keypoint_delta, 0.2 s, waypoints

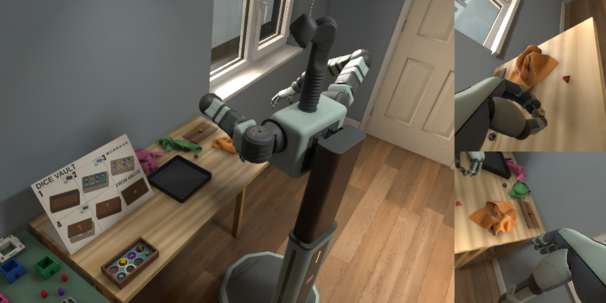R 362 982 1644, -2 100 -1, -100 -2 8, 81, tips 13 -10 103, 18 89 104, 3 90 105, -11 90 102. L 161 1121 1381, -1 100 1, 17 1 -99, 14, tips 13 -24 104, 20 -50 105, 5 -51 106, -8 -35 49. Base. Camera 1194, 5 62 79, 100 -8 0

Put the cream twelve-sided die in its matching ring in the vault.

R500500500 L477496466499500514498500486t500493498i500501500m500504498r499499499 B500500500
